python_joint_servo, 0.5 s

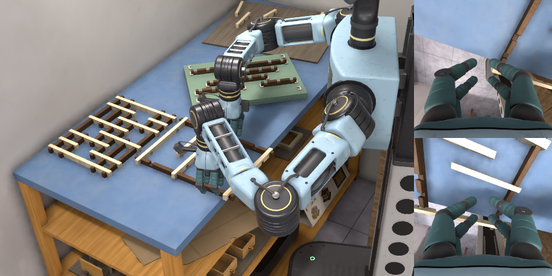R joints 75 14 -78 102 -103 101 -1, 387 24 882, 1 0 -100, -6 -100 0, 19, tips 19 -18 131, 19 18 131, -19 18 131, -19 -18 131. L joints 54 62 -53 123 -100 102 -38, 397 242 881, 0 -1 -100, -4 -100 1, 20, tips 19 18 131, 19 -18 131, -19 -18 131, -19 18 131. Torso joints 625. Base. Camera 100 1374 1911, 21 -77 -60, -97 -22 -6
right.servo_j([1.318, 0.242, -1.362, 1.789, -1.790, 1.758, -0.014])
right.gripper.move(0.019)
right.move_thumb(0.019, -0.018, 0.131)
right.move_index(0.019, 0.018, 0.131)
right.move_middle(-0.019, 0.018, 0.131)
right.move_ring(-0.019, -0.018, 0.131)
left.servo_j([0.951, 1.090, -0.923, 2.151, -1.754, 1.782, -0.659])
left.gripper.move(0.020)
left.move_thumb(0.019, 0.018, 0.131)
left.move_index(0.019, -0.018, 0.131)
left.move_middle(-0.019, -0.018, 0.131)
left.move_ring(-0.019, 0.018, 0.131)
torso.move(0.625)
base.move(0.000, 0.000, 0.000)

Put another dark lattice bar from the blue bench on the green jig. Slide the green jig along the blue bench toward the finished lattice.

right.servo_j([1.317, 0.246, -1.361, 1.794, -1.789, 1.758, -0.012])
right.move_middle(-0.019, 0.017, 0.131)
right.move_ring(-0.019, -0.017, 0.131)
left.servo_j([0.952, 1.088, -0.923, 2.154, -1.754, 1.784, -0.654])
base.move(0.021, 0.041, -0.261)
